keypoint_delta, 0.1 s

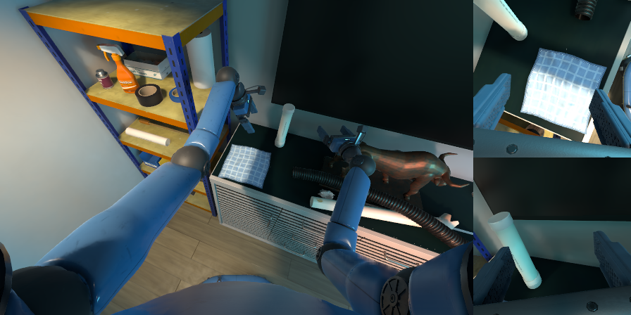R 401 578 580, -8 21 97, 100 6 7, 94. L 66 552 609, 43 90 9, -16 17 -97, 94. Camera 875, 0 80 60, 100 0 0

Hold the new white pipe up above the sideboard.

R471514527486485495485481510 L511499500522494510489497513
